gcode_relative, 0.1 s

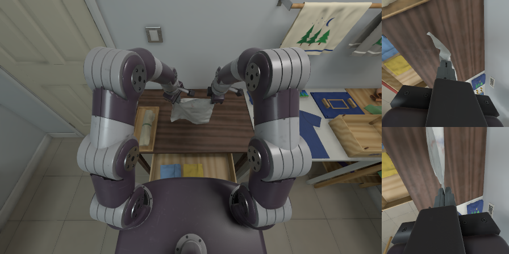R 534 -111 1062, 31 7 -95, 95 -1 31, 5. L 538 69 1064, 33 -9 -94, 80 -50 33, 2. Base. Head 0 57. Camera 13 0 1633, 54 0 -84, 0 -100 0

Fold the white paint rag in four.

T1 G91 G1 X16.6 Y-0.7 Z-3.6 A0.0 B-2.7 C0.1 S0.3
T2 G91 G1 X16.8 Y-0.3 Z-3.2 A-0.4 B-2.3 C0.1 S0.0
